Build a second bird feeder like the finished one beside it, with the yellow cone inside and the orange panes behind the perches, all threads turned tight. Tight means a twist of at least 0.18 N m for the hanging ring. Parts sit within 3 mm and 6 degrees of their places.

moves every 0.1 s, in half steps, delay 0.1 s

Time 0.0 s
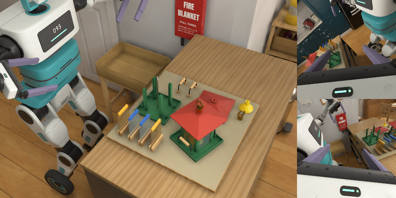C546 R395687471562541567558533426128e312722432 L465686558462554425433540562128e451697652

hold
B505500497
B517500490
B532499482
B545499474
L504502496 B553499470
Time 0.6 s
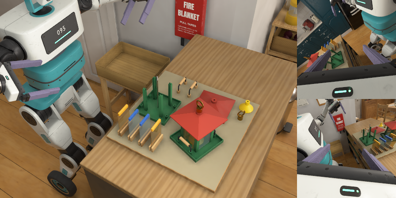C546 R402687464566541563554533423128e317722428 L476686546458554427436540566128e467697641

B555499469
B550499472
R498500500 B539499477
B524499485
L496498504 B509499494
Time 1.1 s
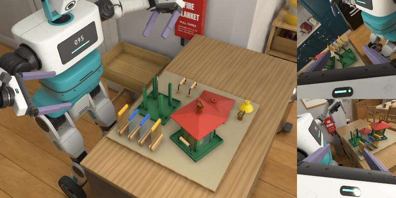C546 R415687448571541557547533418128e327722421 L496687523451554431443540572128e496697618

hold
hold
hold
hold
hold
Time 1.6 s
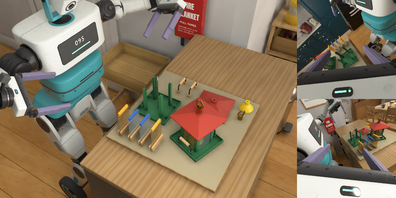C546 R414687448571541557547533418128e327722421 L496686523451554431443540572128e496697618

hold
L502500498
L509502493498498498500
L521506486497496494500
L534510478495492490500e504500496
L549512469493488487500e504498496
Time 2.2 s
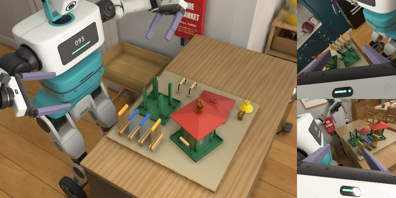C546 R414687448571541557547533418128e327722421 L499687521454554429443543570128e496697617

L562516462490486481500e505498493
L578520454489484475500e509500489
L593524450491484469500e511502487
L606526451492482463500e513498485
L618528452491480455500e513496485
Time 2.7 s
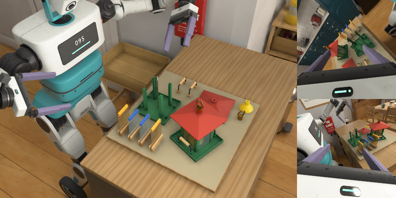C546 R414687448571541557547533418128e327722421 L523693508480555419447564556128e499697614

L630530455495480446500e513496485
L638528458498482438500e514492482
L643522463501484432500e516488480
L646514471506486423500e516490478
L644502475513490414500e518486476
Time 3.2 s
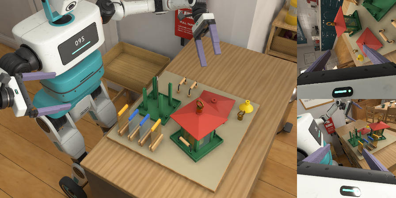C546 R414687448571541557547533418128e327722421 L560700497525553419486585551128e504696608

L637490480519494410500e518482476
L625476481524498403500e517482474
L606464479532504398500e516480476
L588452475538510394500e516476476
L567442469543514393500e515474474
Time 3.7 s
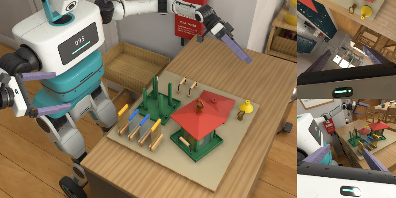C546 R414687448571541557547533418128e327722421 L589694491560533427549557566128e508692602

L542440462549518390500e514470477
L517444454553522390500e514470475
L497456448556526394500e510470479
L481472448558528398500e510468479
L469492449560532401500
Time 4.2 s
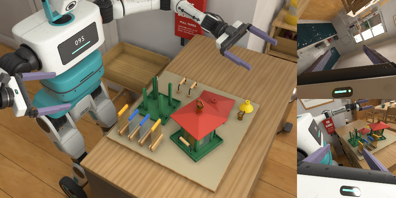C546 R414687448571541557547533418128e327722421 L596681479562503421571455554128e511683595

L459510454563534405500
L456530464563534411500
L460548478562534419500
L465560493559534428500
L473568507558534436500
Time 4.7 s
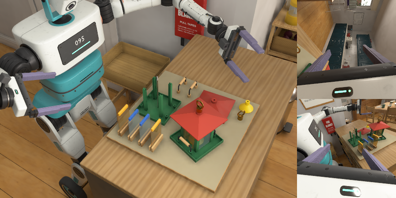C546 R414687448571541557547533418128e327722421 L584690470535514407505401487128e513673590

L482570520557532444500
L489568531553530452500e497468492
L494562539546526461500e497468492
L500554540541522468500
L504546540535518472500
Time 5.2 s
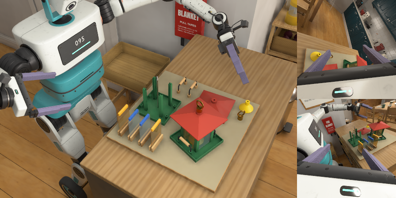C546 R414687448571541557547533418128e327722421 L581706477524542412459423452128e512666589

L506536536528514479500
L503526528521510488500
L502514516513506493500
L501504506
L500500502
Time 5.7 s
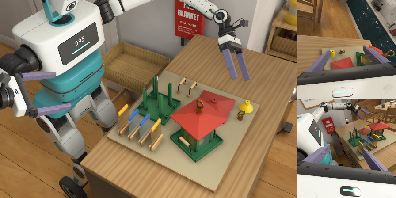C546 R414687448571541557547533418128e327722421 L582713485522556420443441443128e512663588

hold
hold
L502504498504498500495
L504510498508498497478
L506518497514496497500e502490484
L510526497519494494460e504488476
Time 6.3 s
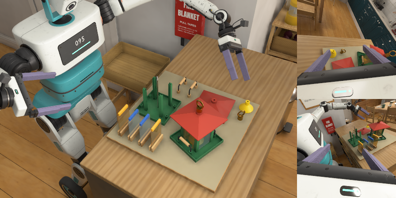C546 R414687448571541557547533418128e327722421 L582715485524559423443444440128e512662586

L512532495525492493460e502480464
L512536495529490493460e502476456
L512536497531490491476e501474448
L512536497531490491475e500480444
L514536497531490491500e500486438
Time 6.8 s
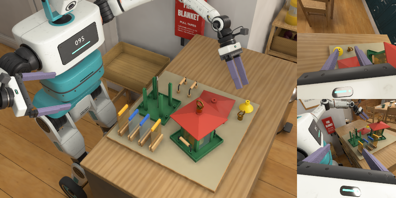C546 R414687448571541557547533418128e327722421 L585724484534574442445466424054e512656574

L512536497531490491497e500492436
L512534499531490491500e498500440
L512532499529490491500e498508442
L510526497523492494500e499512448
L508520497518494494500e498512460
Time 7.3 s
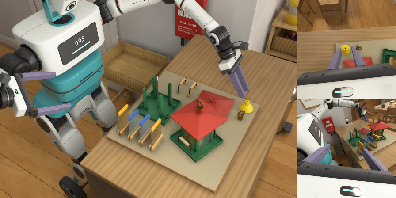C546 R414687448571541557547533418128e327722421 L589734483545584469451493413040e512657558

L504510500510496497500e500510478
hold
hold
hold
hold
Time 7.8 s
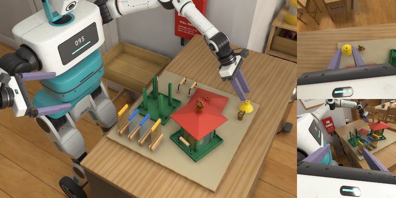C546 R414687448571541557547533418128e327722421 L590735483547585475453500412040e512658555

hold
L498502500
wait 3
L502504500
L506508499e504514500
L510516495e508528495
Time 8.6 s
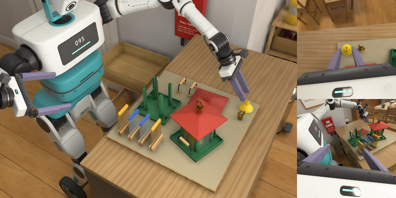C546 R414687448571541557547533418128e327722421 L590736483547585475453500412040e512659555

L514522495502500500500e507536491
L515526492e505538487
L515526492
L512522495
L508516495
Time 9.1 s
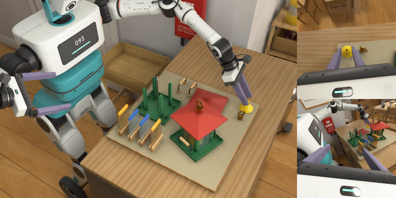C546 R414687448571541557547533418128e327722421 L593742481546585476453500412040e513668552

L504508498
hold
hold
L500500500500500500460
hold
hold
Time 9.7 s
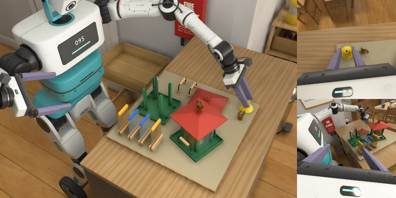C546 R414687448571541557547533418128e327722421 L594744481547585476453500412040e513669551

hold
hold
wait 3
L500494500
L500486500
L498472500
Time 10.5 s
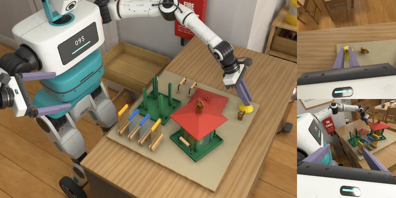C546 R414687448571541557547533418128e327722421 L594744480547585476453500412017e513669551

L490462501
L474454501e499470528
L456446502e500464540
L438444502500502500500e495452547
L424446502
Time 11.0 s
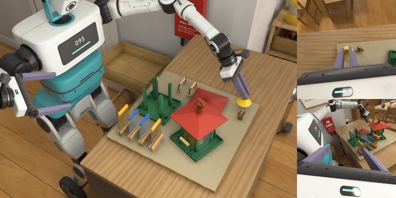C546 R414687448571541557547533418128e327722421 L589733481547585475453501412017e513662557

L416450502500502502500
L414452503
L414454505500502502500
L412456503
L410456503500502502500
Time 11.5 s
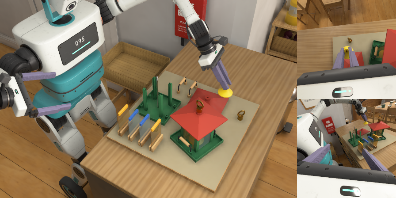C546 R414687448571541557547533418128e327722421 L564717482547584474451500413017e509646570

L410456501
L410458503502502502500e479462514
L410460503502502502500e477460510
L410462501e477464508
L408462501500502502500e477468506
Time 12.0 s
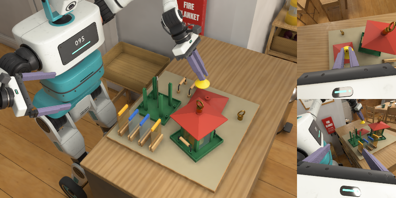C546 R414687448571541557547533418128e327722421 L542707482546585473450500414017e504638574

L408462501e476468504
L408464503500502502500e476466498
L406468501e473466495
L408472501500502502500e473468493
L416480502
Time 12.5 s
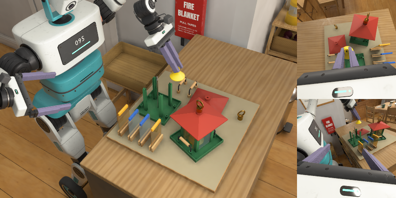C546 R414687448571541557547533418128e327722421 L516696483545585472448500414017e497629575

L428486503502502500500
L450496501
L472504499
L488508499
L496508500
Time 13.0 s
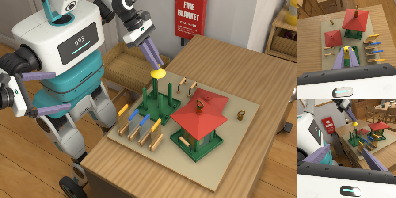C546 R414687448571541557547533418128e327722421 L499694484545585473447501415017e492623572

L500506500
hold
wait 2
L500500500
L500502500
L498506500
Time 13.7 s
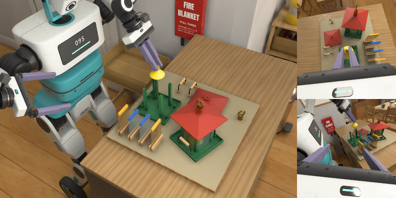C546 R414687448571541557547533418128e327722421 L499695484545585473447501415017e492624572

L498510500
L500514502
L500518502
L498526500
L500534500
